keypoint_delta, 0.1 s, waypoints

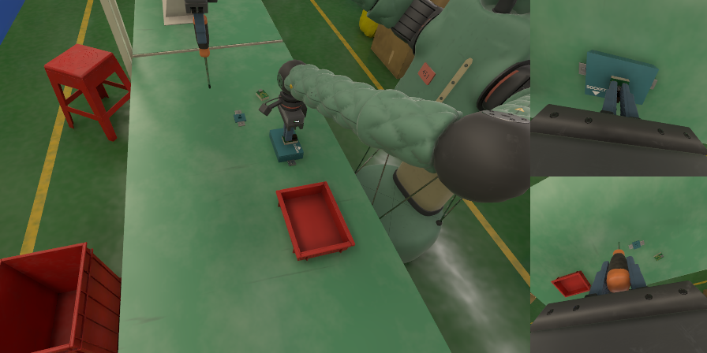R -147 370 724, -2 100 0, -13 -1 99, 29. L 87 664 677, 0 100 0, -24 0 97, 8. Camera 718, 2 79 61, 100 -2 0

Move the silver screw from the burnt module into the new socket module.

R500500500496499529504500471 L500500500501499493500499509
